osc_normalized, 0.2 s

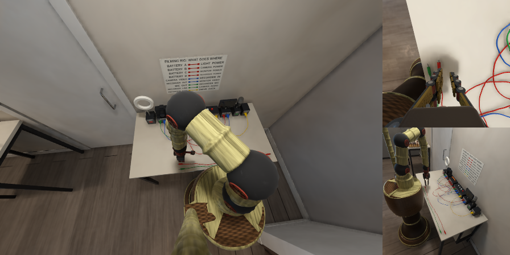R 309 228 79, 1 2 -100, 99 -12 1, 20. Base. Head -6 61. Camera 40 188 1051, 48 -6 -88, -11 -99 0

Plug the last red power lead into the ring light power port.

[-0.109, 0.025, -0.095, -0.002, -0.001, 0.018, 0.70, 0.000, 0.000, 0.000, 0.000, 0.000]
